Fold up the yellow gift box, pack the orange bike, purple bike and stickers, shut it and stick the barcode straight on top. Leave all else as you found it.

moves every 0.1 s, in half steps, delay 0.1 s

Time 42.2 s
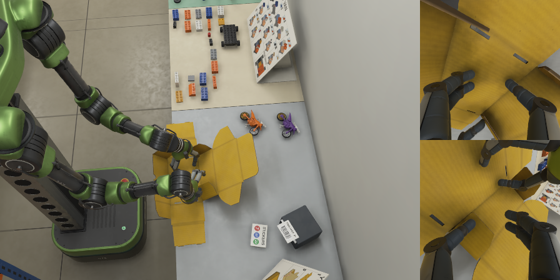C561 R484890420532571563515431571051t500466645i512534646m488534646e385860398 L468900442510597479585503552053t500536646i512466646m488466646e376859491

R494494492502488501500
R475472466501456498500t500499500
R467462442503432499500
R470466431504420499500
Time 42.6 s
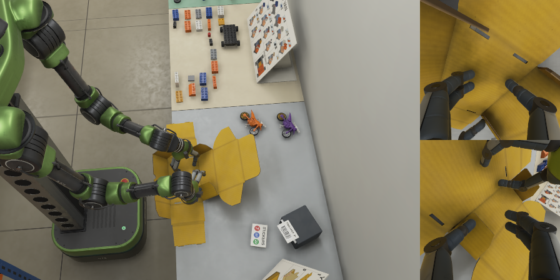C561 R481887417522571567504430572051t500466645i512534646m488534646e387860396 L468900442510597478585503552053t500536646i512466647m488466646e376859491

R480478426508416501500 Li500498501
R491486427510418501500
R497492446508440503500
hold
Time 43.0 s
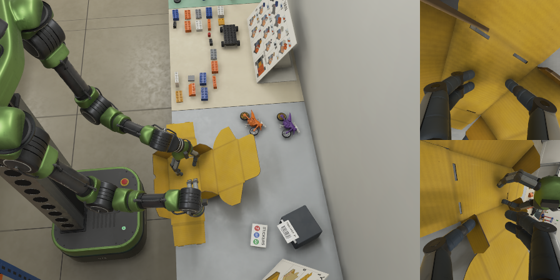C561 R479885407493568573478427565051t500465645i512534646m488534646e395857392 L468900442510597479585503552053t500536646i512465647m488466646e376859491

R498498487500486500500
R497498497 Li500499501
hold
hold
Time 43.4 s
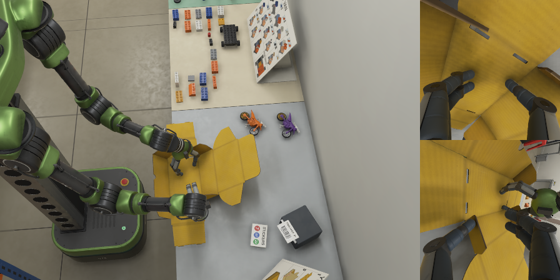C561 R478884404486567573472427562051t500465645i512534646m488534646e399855390 L468900442510597479585503552053t500536646i512466646m488466646e376859491

R475500479503526499500
R449502456507550498500
R429504436509572497500
R420504429511580497500
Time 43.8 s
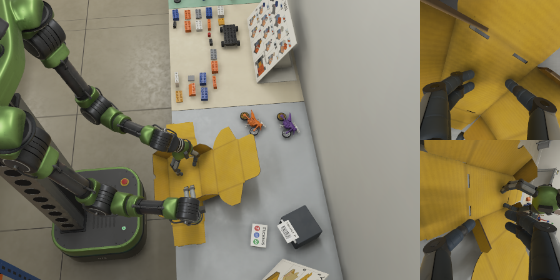C561 R473885399502565576484425564051t500465645i512534646m488534646e389859390 L468900442510597479585503552053t500535646i512465646m488466646e376859491

R419504427511582497500
R418504428513582498500
R415508434511580497500
R410514440511574499500
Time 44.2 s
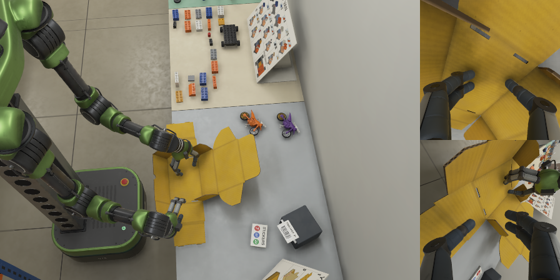C561 R463885388533560573509422561051t500465645i512534646m488534646e373863391 L468900442510597479585503552053t500535646i512466646m488466646e376859491

R408522465506554500500 Li500498502
R415530490504532499500
R432528507
R453522516
